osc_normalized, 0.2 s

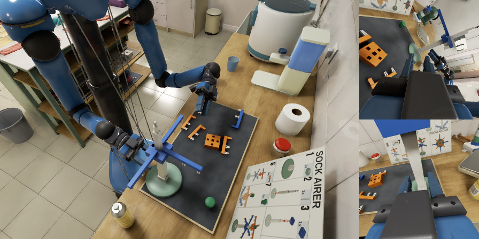R 554 -128 1153, 92 31 -26, 32 -95 0, 45. L 535 157 1208, 50 -82 -27, -47 -52 71, 28. Base. Camera 896 -298 1832, -48 43 -76, 68 74 0

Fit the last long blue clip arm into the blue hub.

[0.000, 0.000, 0.000, 0.000, 0.000, 0.000, 0.05, 0.099, 0.298, -0.100, 0.221, -0.128, -0.151, 0.41, 0.000, 0.000, 0.000]
